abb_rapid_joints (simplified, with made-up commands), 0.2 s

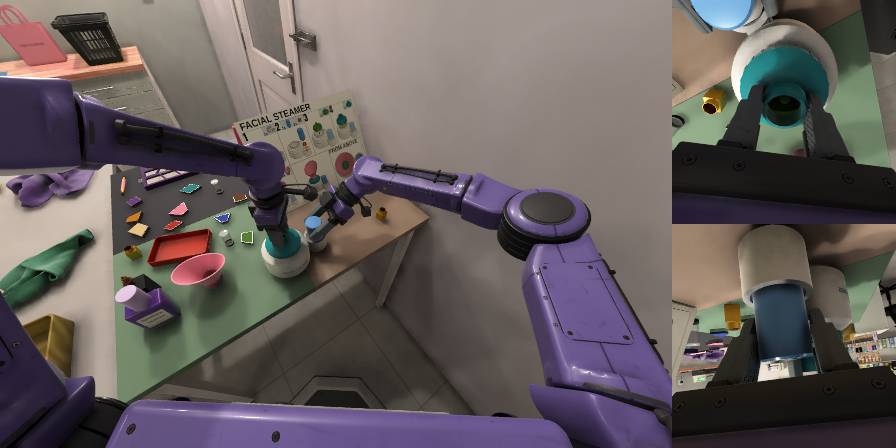R joints 99 15 67 70 -6 -68 -64, 520 83 81, -28 69 -67, -92 -38 0, 49. L joints 153 13 24 110 -12 -60 140, 464 156 118, 1 0 -100, -100 2 -1, 41. Torso joints 706. Base. Camera 126 3 568, 64 2 -76, 4 -100 0
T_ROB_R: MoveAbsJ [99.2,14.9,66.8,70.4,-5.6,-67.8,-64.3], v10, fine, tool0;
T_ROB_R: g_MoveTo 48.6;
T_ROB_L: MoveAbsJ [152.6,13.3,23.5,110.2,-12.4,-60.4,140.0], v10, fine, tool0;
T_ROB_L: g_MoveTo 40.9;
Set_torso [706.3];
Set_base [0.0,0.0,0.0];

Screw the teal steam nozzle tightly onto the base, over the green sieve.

T_ROB_R: MoveAbsJ [99.1,14.7,66.8,70.0,-5.4,-68.1,-64.3], v10, fine, tool0;
T_ROB_R: g_MoveTo 41.3;
T_ROB_L: MoveAbsJ [147.9,20.8,29.1,110.5,-22.5,-63.9,117.4], v150, fine, tool0;
T_ROB_L: g_MoveTo 34.5;
Set_base [0.1,0.0,0.0];
